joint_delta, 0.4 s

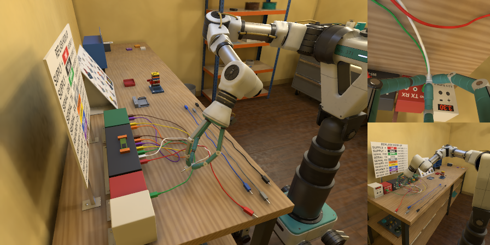R joints 103 29 -113 118 51 -63 27, 645 33 106, 55 17 -82, 14 95 29, 7, tips 0 -11 198, 10 6 199, -6 3 197. Torso joints 316. Base. Camera 836 505 567, -28 -80 -53, -94 33 0

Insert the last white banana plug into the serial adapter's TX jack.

R430412476352381456655493t501510497i491488495m499500500 B500500500
